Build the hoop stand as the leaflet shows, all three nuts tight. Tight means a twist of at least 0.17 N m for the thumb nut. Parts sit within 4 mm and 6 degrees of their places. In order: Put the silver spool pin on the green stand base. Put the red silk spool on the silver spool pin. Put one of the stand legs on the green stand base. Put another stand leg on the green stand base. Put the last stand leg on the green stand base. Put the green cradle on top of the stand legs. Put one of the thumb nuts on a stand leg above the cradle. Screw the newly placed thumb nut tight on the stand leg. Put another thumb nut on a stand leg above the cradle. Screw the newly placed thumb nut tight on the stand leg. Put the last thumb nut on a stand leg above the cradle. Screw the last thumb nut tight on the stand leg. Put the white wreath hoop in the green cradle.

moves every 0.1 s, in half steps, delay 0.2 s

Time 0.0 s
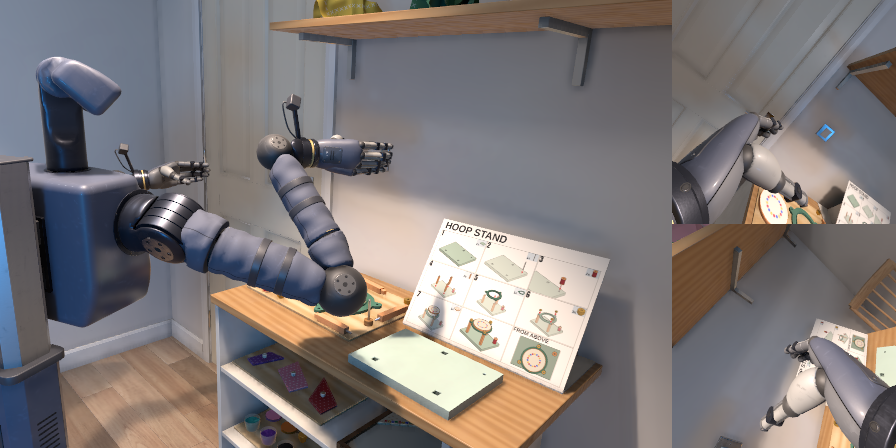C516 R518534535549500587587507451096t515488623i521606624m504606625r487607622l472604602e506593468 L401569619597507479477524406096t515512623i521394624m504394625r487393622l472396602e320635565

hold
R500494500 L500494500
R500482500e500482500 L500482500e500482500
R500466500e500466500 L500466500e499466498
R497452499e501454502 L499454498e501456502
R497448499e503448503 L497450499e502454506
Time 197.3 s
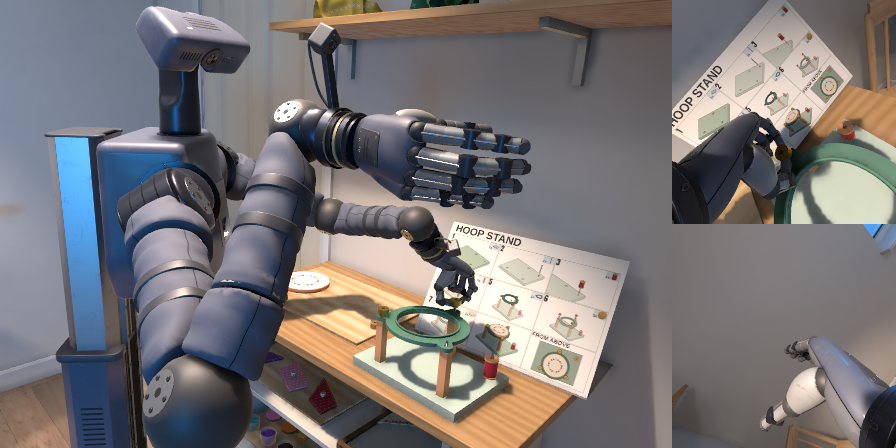C516 R538513370600500496496507400096t515488623i521606624m504606625r487607622l472604602e472572348 L571618509502600499410502457010t517471607i518437608m507455563r490457556l478458551e500583564

hold
hold
hold
L500504500500522500500t500494497i502511494
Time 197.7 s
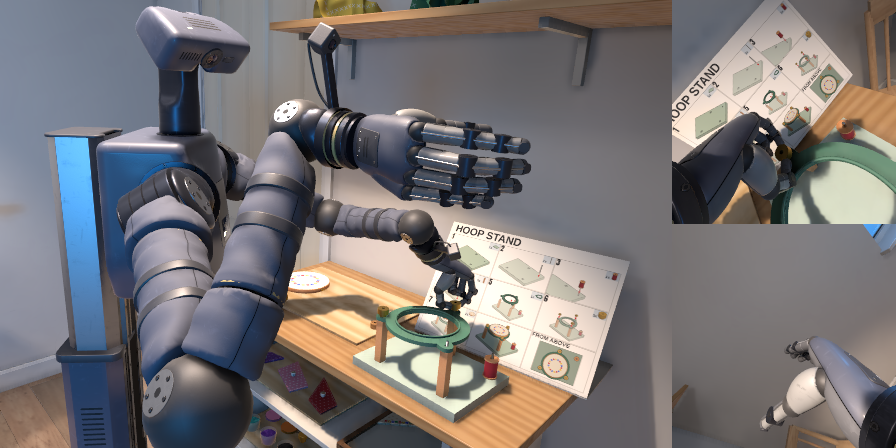C516 R538513370600500496496507400096t515488623i521606624m504606625r487607622l472604602e472572348 L571619509503600499410502456010t517471607i518437608m507455563r490457556l478458551e500584564

L500504500500546500500t500493497i502512494e485490541
L501502502500570500500
L503502501500588500500
L503502501500596500500
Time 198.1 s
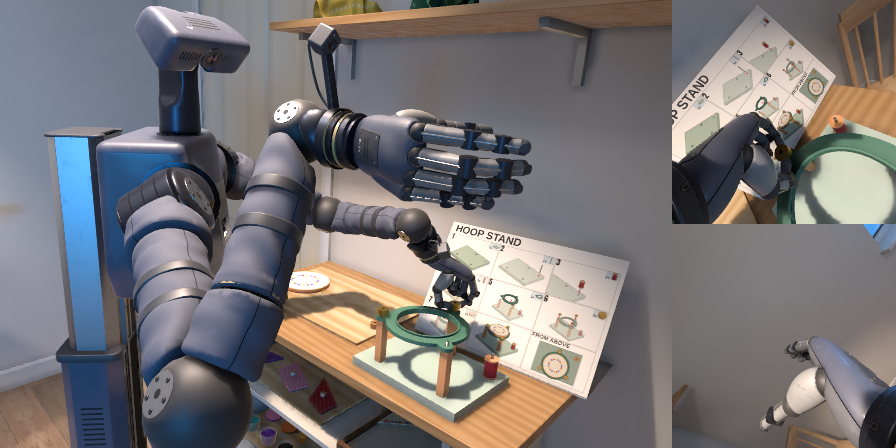C516 R538513370600500496496507400096t515488623i521606624m504606625r487607622l472604602e472572349 L571619508502600499402502479009t517471606i518437607m507455563r490457556l478458551e499583568

L502502499500596500500e485472543
L502502499497590499500e496466528
L504502500497586499500
L504502500500582500500
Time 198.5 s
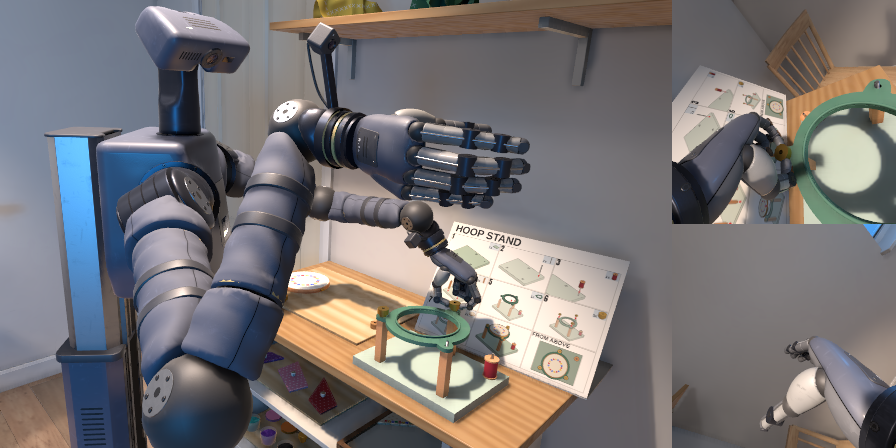C516 R538513370600500496496507400096t515488623i521606624m504606625r487607622l472604602e472572349 L571619508500600498412501547009t517471607i518438607m507455563r490457556l478458551e495578578

L502502499500582500500
L501502497498584501500
L501502497498590501500
L501502497498592501500
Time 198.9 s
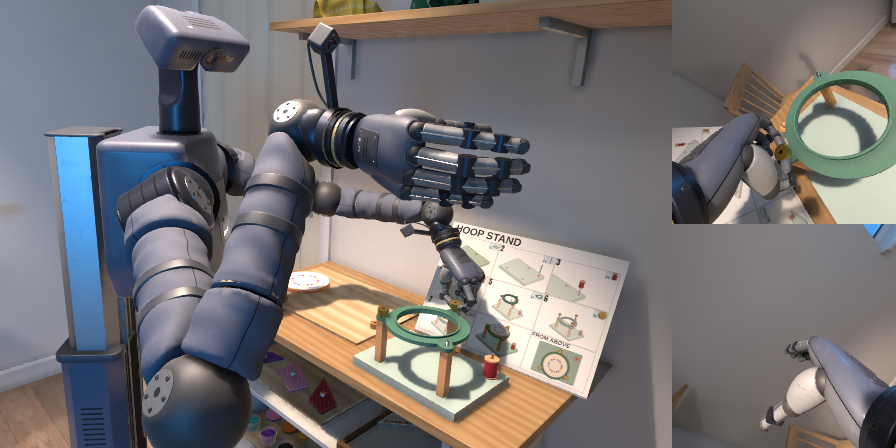C516 R538513370600500496496507400096t515488623i521606624m504606625r487607622l472604602e472572349 L571619508499600498456501590009t517471607i518438607m507455563r490457556l478458551e497575577

L500502496500578500500
L498500496500556500500
L499500498500528500500
L500500500500508500500
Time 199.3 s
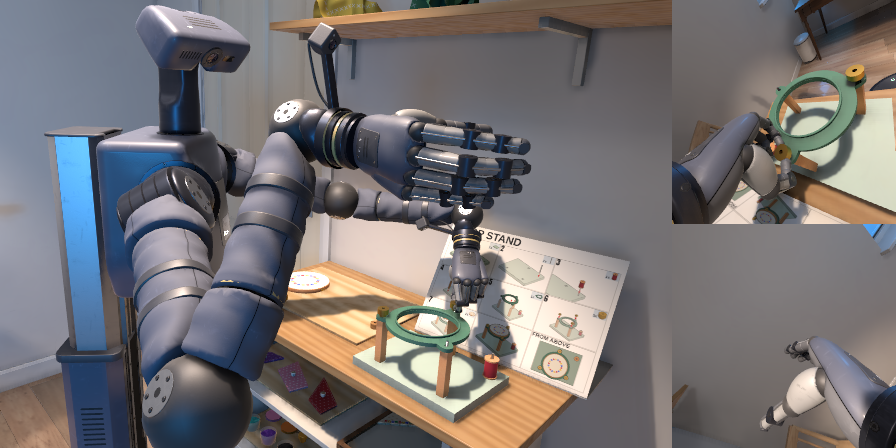C516 R538513370600500496496507400096t515488623i521606624m504606625r487607622l472604602e472572349 L572619507498600498516502599009t517471606i518438607m507455563r490457556l478458551e506572561

hold
hold
L500502500500496500500t500495498i501508496
L500502500500486500500t500498499i500502499
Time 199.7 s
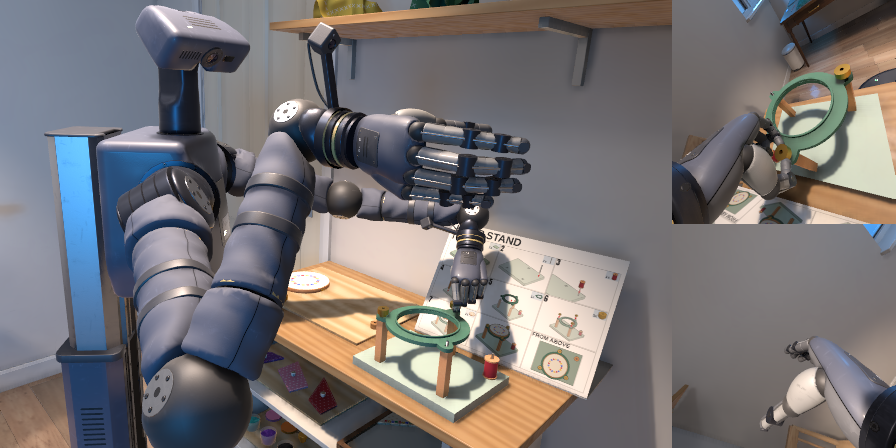C516 R538513370600500496496507400096t515488623i521606624m504606625r487607622l472604602e472572349 L571619508498600498523503597009t517471606i518438608m507455563r490457556l478458551e508570556

L501500502502464499500t500501500i500499500
L499500503502442499500t500503500i500498500e467518570
L498500505502424499500t500504501i500498500
L497500503502416499500t499505500i499496500m500500501
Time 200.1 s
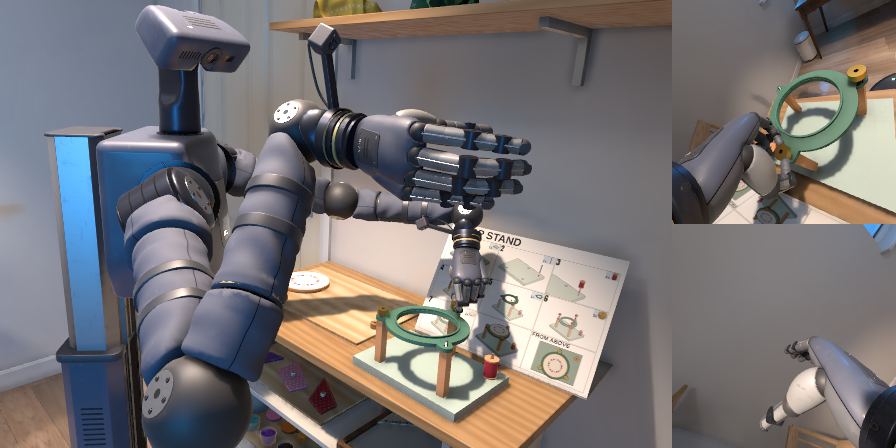C516 R538513370600500496496507400096t515488623i521606624m504606625r487607622l472604602e472572349 L572619507498600499504501600011t517471607i518435608m507455563r490457556l478458551e506572561

L498498501501414497500t499505500i499494500m500501505r500501502l500501501
L497496499500416500500t500502500i499496500m500502507r500502506l501502505
L497496499500418500500t501500500m500501508r500502504l500502504
L500498500500416500500r500502506l501502506
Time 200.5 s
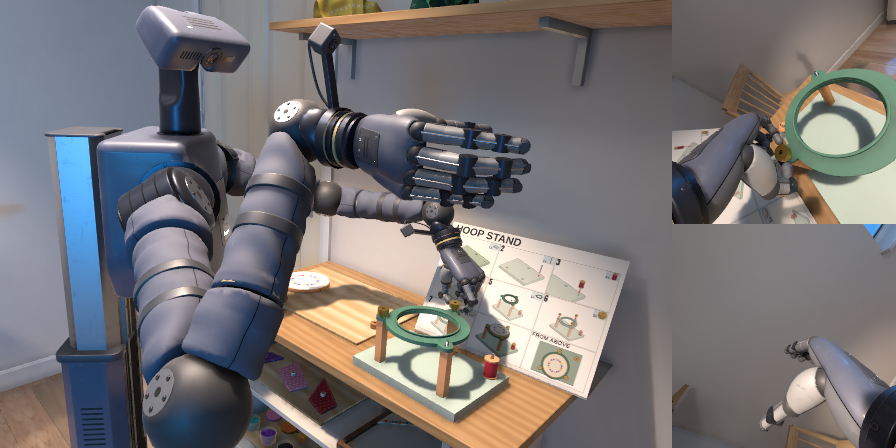C516 R538513370600500496496507400096t515488623i521606624m504606625r487607622l472604602e472572349 L571619508500600500445500583019t516477607i517430608m507456566r490458557l478458551e498574576

L500498500500414500500m499500504r500501505
L498500501500410500500l501501504
L500500500500400500500r500500502
L500500500501390502500r500500501l500500501
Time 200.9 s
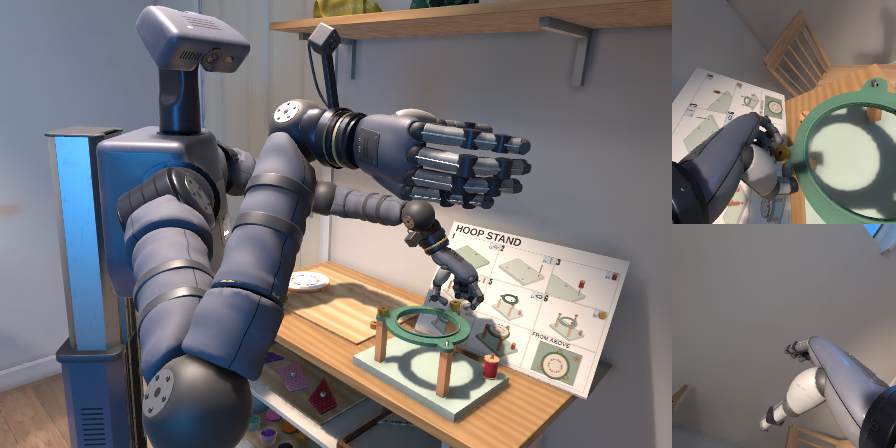C516 R538513370600500496496507400096t515488623i521606624m504606625r487607622l472604602e472572349 L571619508500600500406500534019t517477607i517429608m506457573r490460564l479461558e496575579

L500500500501384502500r500500501
L499500498503386501500
L497500499503404501500
L497500499503426501500e523494432
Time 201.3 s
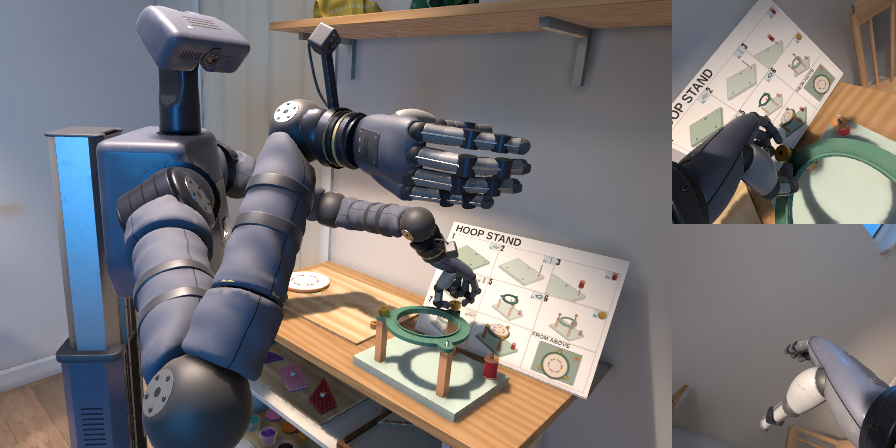C516 R538513370600500496496507400096t515488623i521606624m504606625r487607622l472604602e472572349 L571619508500600499416500445018t517477607i517429608m506457574r490460566l479461559e503580561

L496502502503458501500
L498500501501486502500
hold
L500500500500500500500
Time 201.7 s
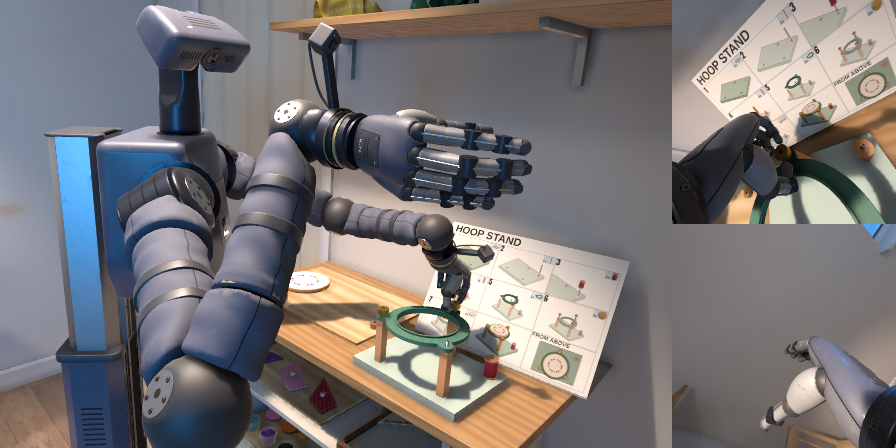C516 R538513370600500496496507400096t515488623i521606624m504606625r487607622l472604602e472572349 L570619508500600500441500420018t517477607i517429608m506457574r490460566l479461559e506580552

hold
hold
L499500503500494500500t500496500i500505500e504494498
L500502504501490502500t501495500i501505500e507486497
Li501506500
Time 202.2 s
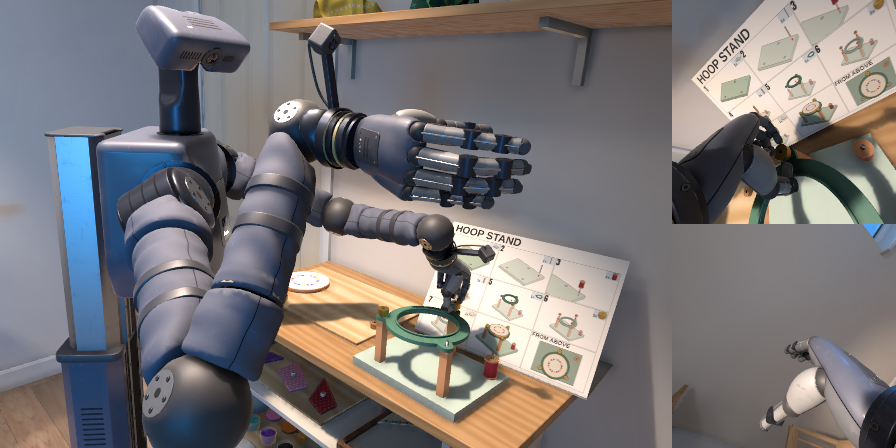C516 R538513370600500496496507400096t515488623i521606624m504606625r487607622l472604602e472572349 L570619508500600500441500419018t517477607i517430608m506457574r490460566l479461559e506579551

L500500500500498500500i501506500e503488503
Lt500498500i501506500
L498498501500504500500t499501499i500502499
L498500501500524500500t500497498i501504497m501500498r500500498l500499498
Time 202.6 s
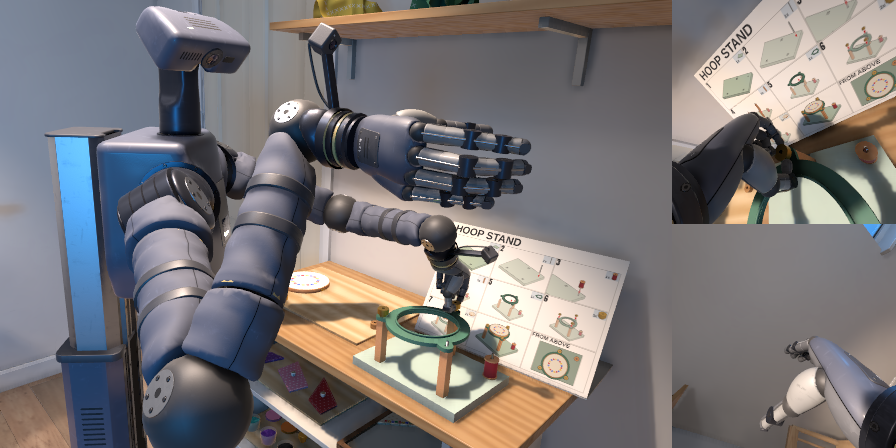C516 R538513370600500496496507400096t515488623i521606624m504606625r487607622l472604602e472572349 L571619509500600500445500417011t518473607i518436609m506457574r490460566l479461559e507577551

L501502502500548500500t500493496i501507495m501500497r500500497l501500497
L501500502500574500500t500492497m500500497r500500497l501500497
L501500502498594501500t500491497i501510496m500500497r500500497l501499497
L501500502498602501500m500500497r500500497l501500497
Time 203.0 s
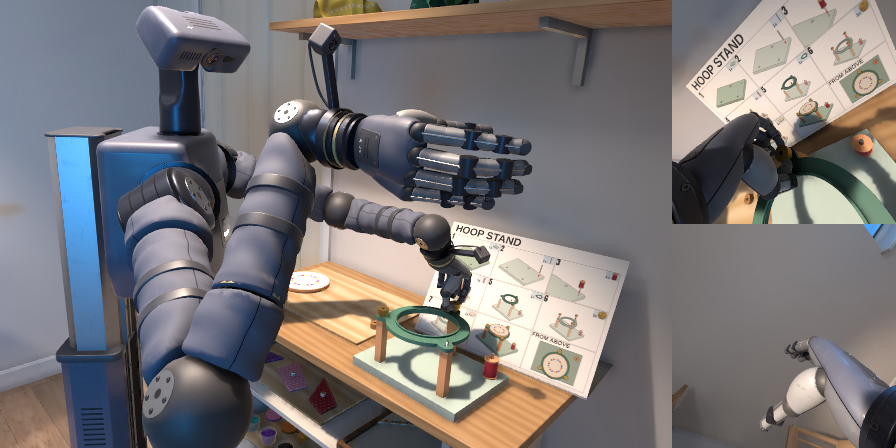C516 R538513370600500496496507400096t515488623i521606624m504606625r487607622l472604602e472572349 L571619509500600500430500428010t518472606i518437608m507457572r490460564l479461558e506577556

L501500502500604500500m500500497r500500497l500500498
L502500499499604498500t500491496i502511495m500500497r500500497l500500498
L502502499497600499500
L503502501498592501500m500500497r500499498l500499498
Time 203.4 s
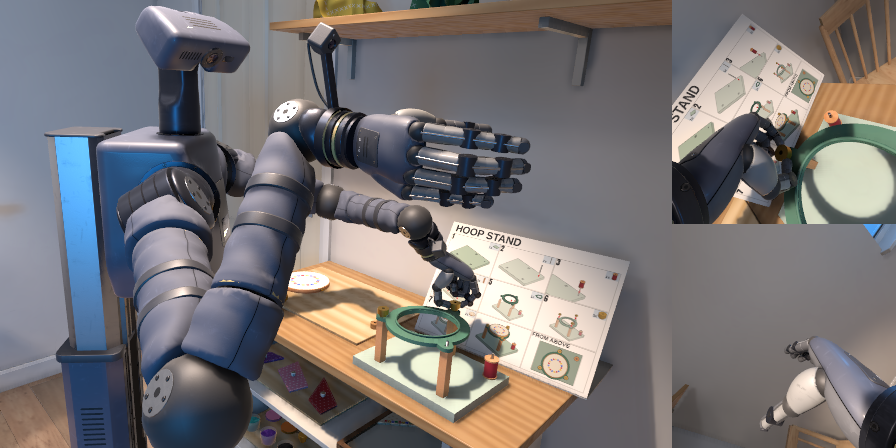C516 R538513370600500496496507400096t515488623i521606624m504606625r487607622l472604602e472572349 L571619509499600501400499494010t518471607i518437608m506457568r490460560l479461554e499575573

L503500501498584501500
L502502499498582501500
L502500499498580501500m500499498r499499498l500499499
L502500499497580499500
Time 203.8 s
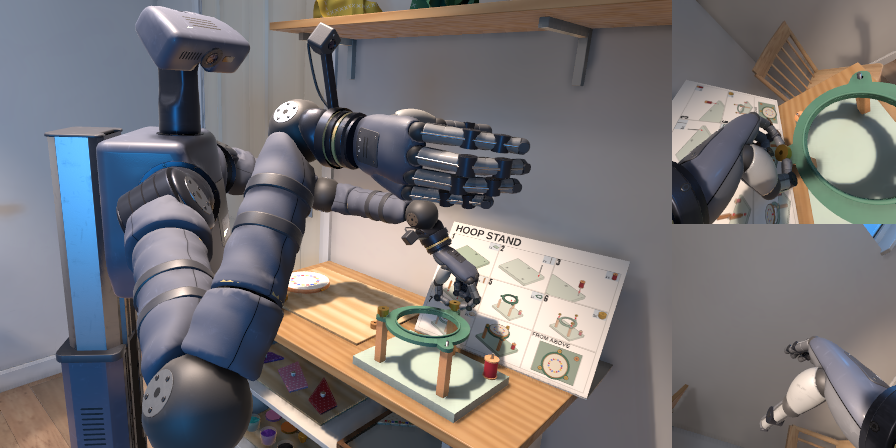C516 R538513370600500496496507400096t515488623i521606624m504606625r487607622l472604602e472572349 L571619509499600501420499561009t518471607i518437608m506457565r491459558l479460552e496572580

L502502499499586498500
L501502497500592500500m500499499r500498499
L499500498500584500500
L499500498499568498500
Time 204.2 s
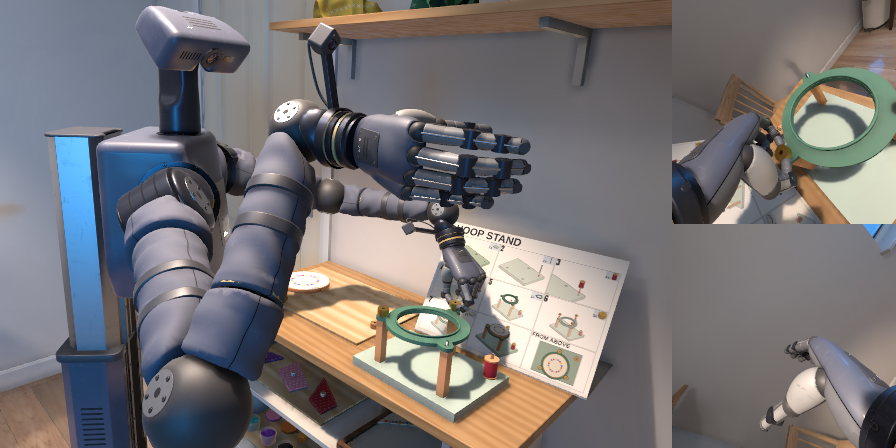C516 R538513370600500496496507400096t515488623i521606624m504606625r487607622l472604602e472572349 L571619509500600500471500596009t518471606i518437608m506456563r490459556l478459551e500572573

L499498498500546500500
L500498500500520500500
hold
hold
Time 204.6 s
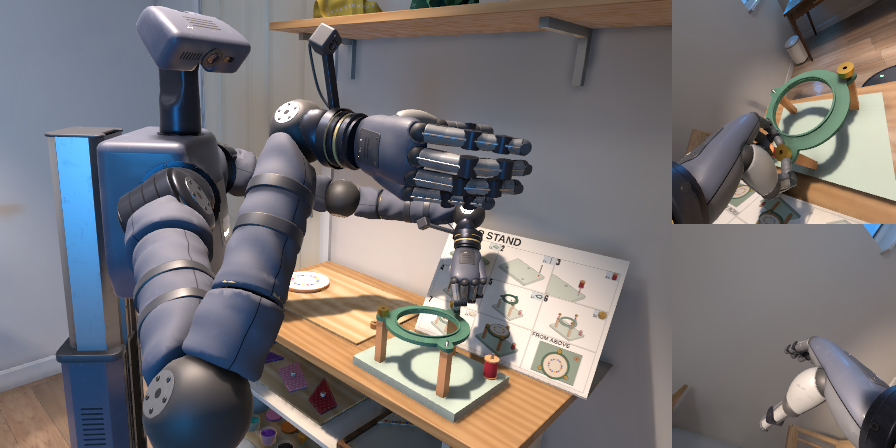C516 R538513370600500496496507400096t515488623i521606624m504606625r487607622l472604602e472572348 L571619508500600500521501598009t518471606i518437608m506455562r490457556l478459551e507570559

hold
L500500500500496500500t500496498i501505498
L500500500500488500500t500500499i500501500e494498518
L501500502502464499500t500502500i500499500
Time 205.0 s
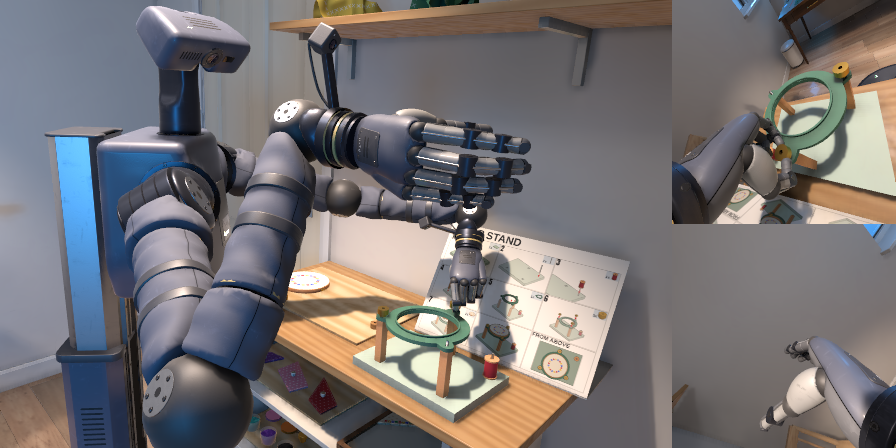C516 R538513370600500496496507400096t515488623i521606624m504606625r487607622l472604602e472572349 L571619508500600500523501597009t518471606i518437608m506455562r490457556l478459551e508570559

L499500503502440499500t500503501i500498500
L497500503500424500500t500504501i500497499
L499498503498416501500t499506500i499493499m500501503r500501502l500501502
L499498503498414501500t499504499m500501506r500503503l501503503e469494556
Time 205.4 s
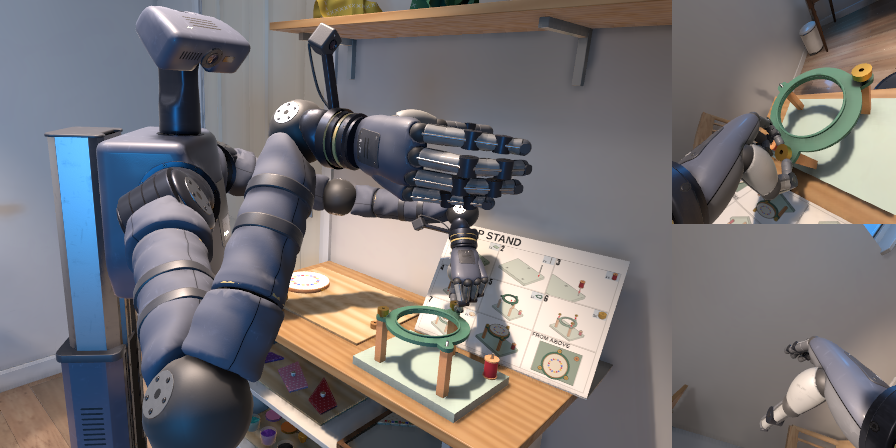C516 R538513370600500496496507400096t515488623i521606624m504606625r487607622l472604602e472572349 L572619508500600501497499600012t518473607i518435609m506455562r490457556l478459551e504571567

L498500501500416500500t499501499i499497500r500501505l500502505
L499498498500418500500m500500506r500501503e482500525
L499498498498418501500i500501500m500500506r500500502l500500502
L498500501500416500500r500500502l501500502
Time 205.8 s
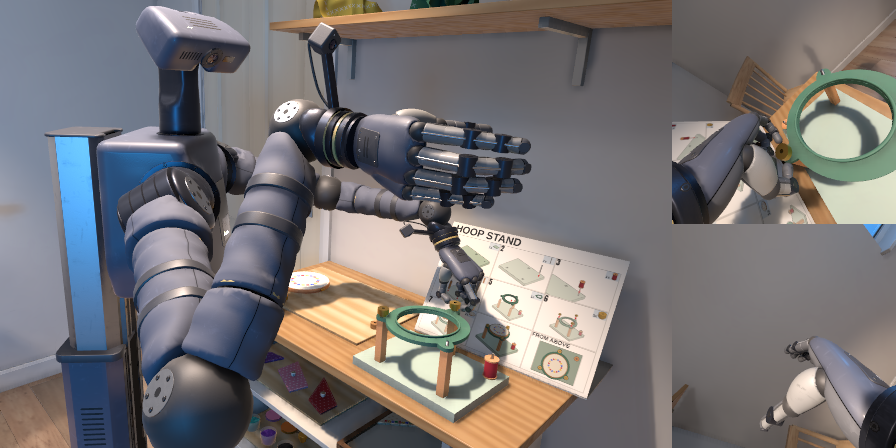C516 R538513370600500496496507400096t515488623i521606624m504606625r487607622l472604602e472572349 L571619509500600501432499574020t517477606i517429608m506456568r490459560l478461555e496571580

L498500501500414500500m500500503r500500502
L500500500500402500500r500500502l501500502
L500500500500390500500r500500502l500500502
L500500500502386499500r500500502e538516419
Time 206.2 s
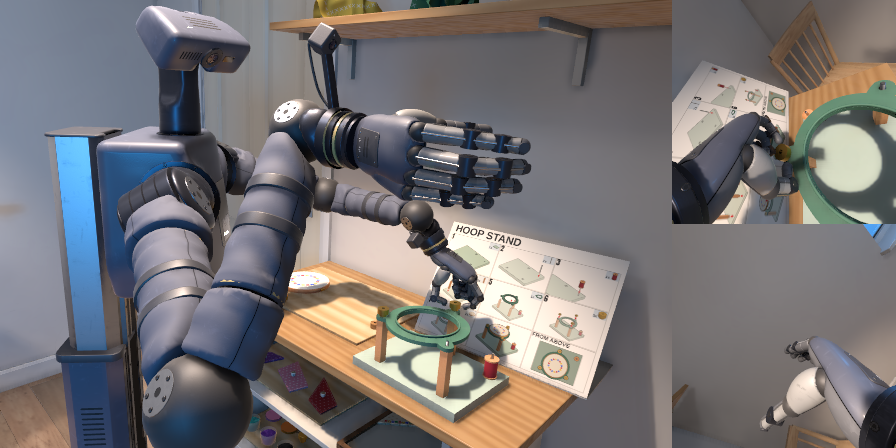C516 R538513370600500496496507400096t515488623i521606624m504606625r487607622l472604602e472572349 L571619509499600500404499527019t517477606i517429608m506456573r490459562l479461557e497573579

L500500500503386501500r500500502
L499498498503402501500
L497500499503422501500r500501501e523502425
L497500499501454502500
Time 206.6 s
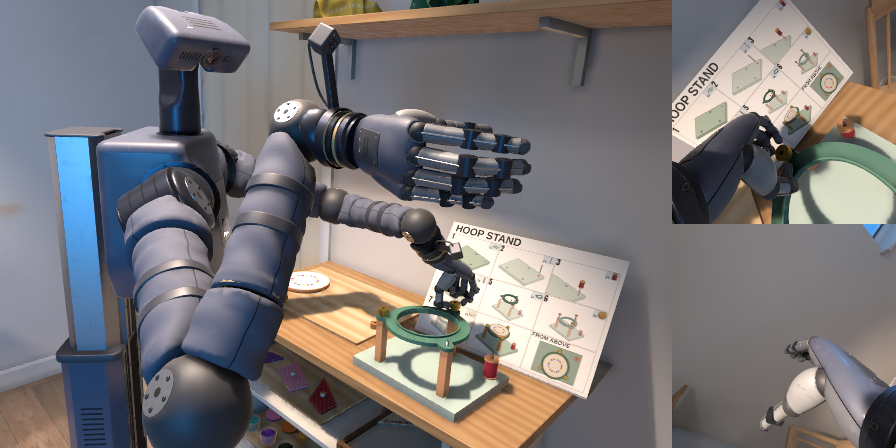C516 R538513370600500496496507400096t515488623i521606624m504606625r487607622l472604602e472572348 L571619509500600499415500447019t517477606i517429608m506456574r490459565l478461559e504577563

L498500501
hold
hold
hold
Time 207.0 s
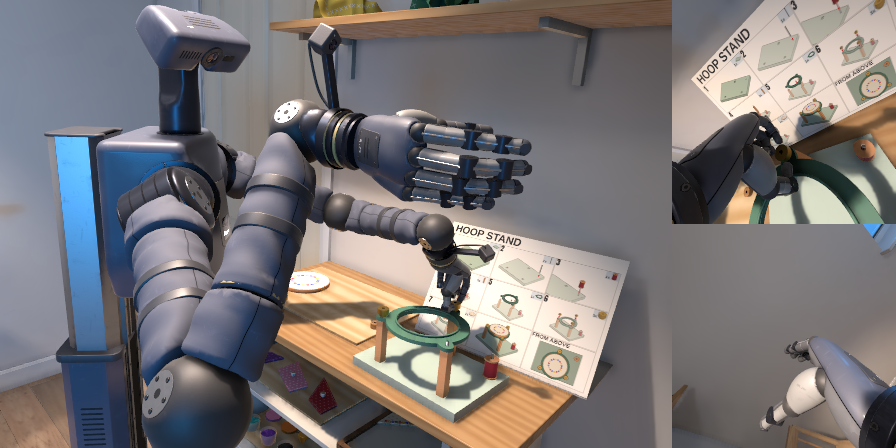C516 R538513370600500496496507400096t515488623i521606624m504606625r487607622l472604602e472572349 L571619508500600500441500420019t517477606i517429608m506456574r490460566l478461559e507577553

hold
L500500500502492499500t501495500i501505500
L500500500502488499500e507490491
L500500500500492500500t500496500i500505500
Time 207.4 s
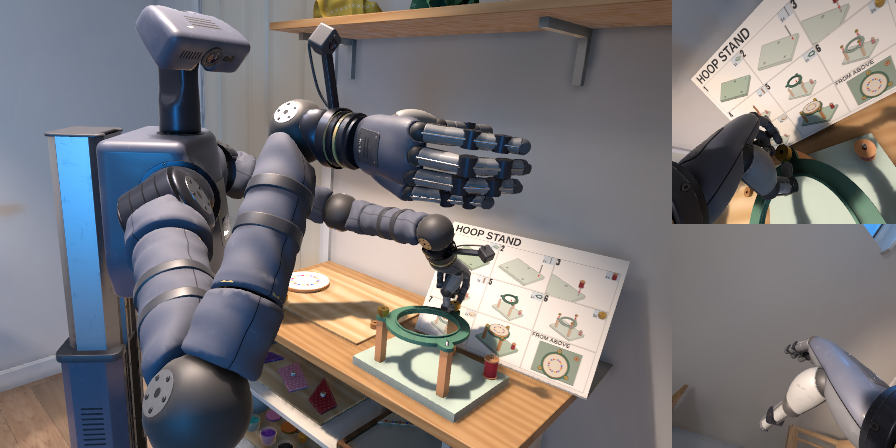C516 R538513370600500496496507400096t515488623i521606624m504606625r487607622l472604602e472572349 L570619509500600500440500420019t517477606i517429608m506456574r490460566l478461559e507577553

Lt500498500i500505500e505486502
Li501505500
L498500501500504500500t500501499i501502499
L500502500500524500500t500497498i501504497m500500498r500499498l500499498
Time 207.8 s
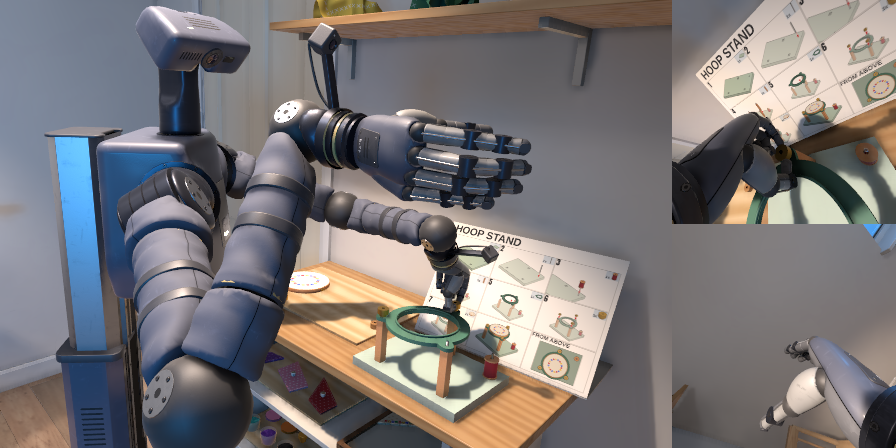C516 R538513370600500496496507400096t515488623i521606624m504606625r487607622l472604602e472572348 L571619509500600500445500416011t517472607i517436608m506456574r490460566l478461559e508575552

L500502500500548500500t500493497i501507496m500500497r500500497l501500497
L501500502500574500500m500500497r500500497l501499497
L501500502498594501500t500491497i501510496m500500497r500500497l501499497
L501500502498602501500m500500497r500500497
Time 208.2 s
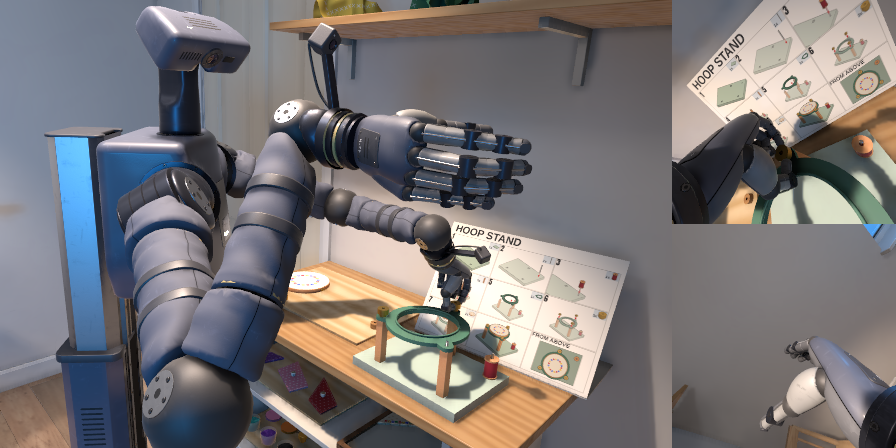C516 R538513370600500496496507400096t515488623i521606624m504606625r487607622l472604602e472572348 L571619508500600501426500433010t518471606i518436607m506456572r490460563l479461557e505574561

L501502502500604500500i502510496m500500497r500500497l500500498
L500502500500604500500m500500497r500500497l500500498
L500502500498600501500
L503502501498592501500m500500497r500499497l500499498e485478532
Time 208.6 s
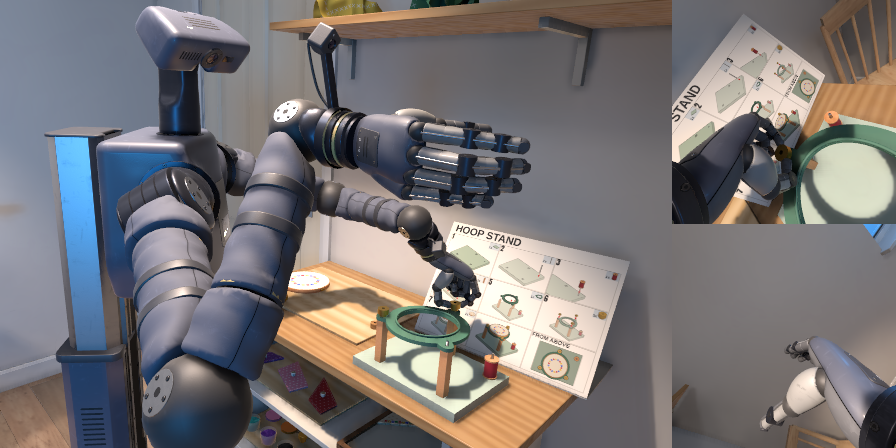C516 R538513370600500496496507400096t515488623i521606624m504606625r487607622l472604602e472572348 L571619509500600501400500494010t518471606i518436608m506456568r490460560l479460554e500573574

L503502501498586501500
L503502501498582501500m500500497
L502502499498580501500m500499498r499499499l500499499
L502502499498580501500
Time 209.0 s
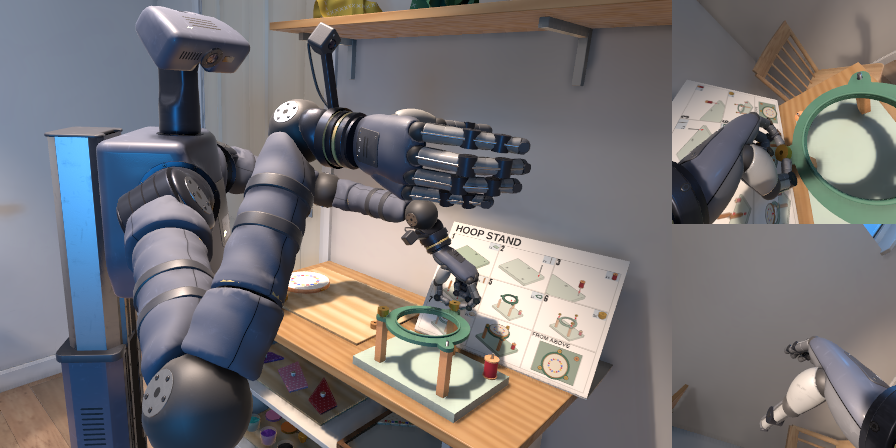C516 R538513370600500496496507400096t515488623i521606624m504606625r487607622l472604602e472572348 L571619509500600501420499560010t518471606i518436608m506456565r490459557l479459552e497569581

L500502500500586500500
L500502500500592500500r500498499
L499502498500586500500
L499502498500570500500
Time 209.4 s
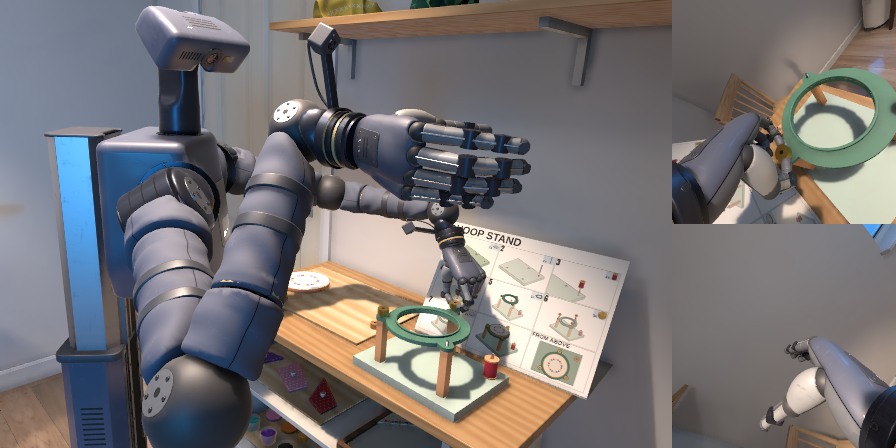C516 R538513370600500496496507400096t515488623i521606624m504606625r487607622l472604602e472572348 L571619509500600500470499595010t518471606i518436608m506455563r490458556l478458551e501570574

L499502498500546500500
L500500500500520500500
hold
hold
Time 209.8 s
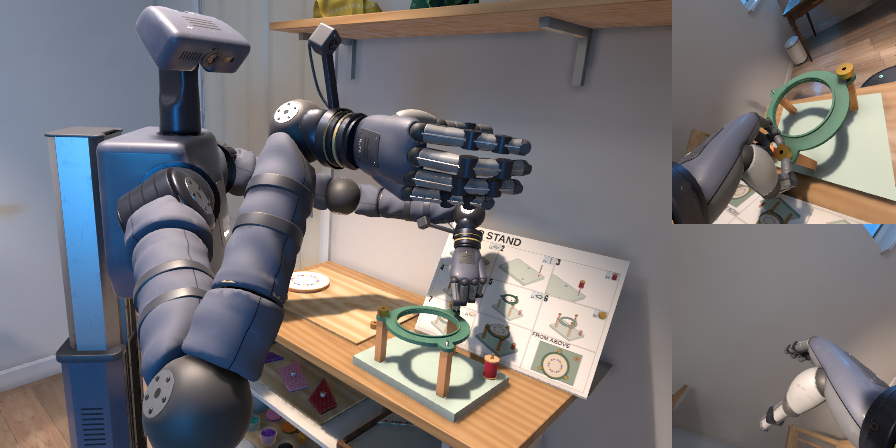C516 R538513370600500496496507400096t515488623i521606624m504606625r487607622l472604602e472572348 L571619508500600500523501597010t518471606i518436608m506455563r490457556l478458551e508568559

hold
L500502500500494500500t500496498i501505498
L500502500500486500500t500500499i500501500
L499502503502464499500t500502500i500499500
